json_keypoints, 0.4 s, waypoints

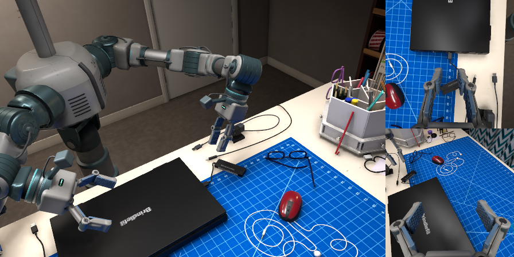R 398 -353 232, 74 37 -56, 43 -90 -2, 96. L 526 -33 153, -29 -37 -88, -77 64 -1, 30. Camera 745 -662 721, -33 72 -61, 93 34 -11
{"right": {"points": [308.6, -396.6, 299.3, 372.6, -300.5, 232.7, 422.6, -405.1, 230.7]}, "left": {"points": [560.8, 11.1, 258.5, 506.3, -17.4, 152.4, 544.8, -49.3, 153.0]}}

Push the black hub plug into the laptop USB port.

{"right": {"points": [308.6, -396.5, 299.0, 372.7, -300.4, 232.4, 422.6, -405.1, 230.5]}, "left": {"points": [560.4, 10.7, 261.3, 506.6, -16.2, 154.5, 545.0, -48.2, 154.8]}}
